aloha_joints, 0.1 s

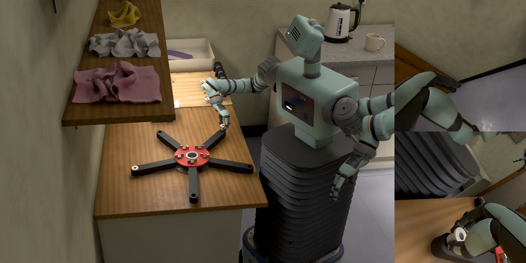R joints -21 43 27 131 134 -116 -39, 233 -332 59, 9 9 -99, -1 100 9, 10, tips 12 26 104, 20 49 105, 5 50 105. L joints 63 142 -57 125 -82 51 -172, 360 469 311, 0 0 -100, -98 -18 0, 81, tips 13 10 103, 18 -89 104, 3 -90 105. Torso joints 213. Base. Camera 1225 1076 1123, -44 -72 -54, -86 52 0
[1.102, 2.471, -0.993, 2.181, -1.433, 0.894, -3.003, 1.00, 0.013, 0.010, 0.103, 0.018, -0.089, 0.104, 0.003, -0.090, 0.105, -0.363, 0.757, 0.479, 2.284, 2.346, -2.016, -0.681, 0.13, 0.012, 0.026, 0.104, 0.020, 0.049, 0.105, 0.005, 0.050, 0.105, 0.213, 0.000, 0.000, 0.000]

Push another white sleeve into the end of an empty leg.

[1.102, 2.470, -0.993, 2.181, -1.433, 0.894, -3.003, 1.00, 0.013, 0.010, 0.103, 0.018, -0.089, 0.104, 0.003, -0.089, 0.105, -0.358, 0.751, 0.482, 2.281, 2.339, -2.017, -0.691, 0.00, 0.013, 0.036, 0.102, 0.019, 0.044, 0.103, 0.005, 0.044, 0.102, 0.213, 0.000, 0.000, 0.000]
